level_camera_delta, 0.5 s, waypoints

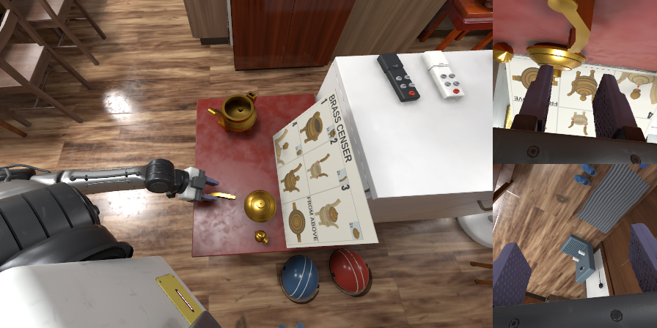R 431 275 -267, 0 100 0, 72 0 -69, 94. L -112 666 177, 73 69 -6, 8 0 100, 40. Base. Head 44 68. Camera 743, 0 93 38, 100 0 0

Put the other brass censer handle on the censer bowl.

R500500501 L504513500499496490500 B500500500
